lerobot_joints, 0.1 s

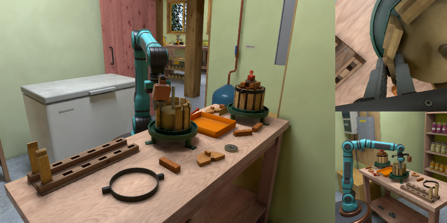R joints -16 1 99 0 80 -4, 648 171 177, 1 -1 -100, -34 94 -1, 13. Base. Camera 1661 273 500, -95 -5 -32, -6 100 0
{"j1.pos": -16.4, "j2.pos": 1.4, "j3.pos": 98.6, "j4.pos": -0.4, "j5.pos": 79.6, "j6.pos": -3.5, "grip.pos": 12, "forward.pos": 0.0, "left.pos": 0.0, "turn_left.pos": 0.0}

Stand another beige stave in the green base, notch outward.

{"j1.pos": -16.4, "j2.pos": 1.4, "j3.pos": 98.7, "j4.pos": -0.4, "j5.pos": 79.5, "j6.pos": -3.5, "grip.pos": 31, "forward.pos": 0.0, "left.pos": 0.0, "turn_left.pos": 0.0}
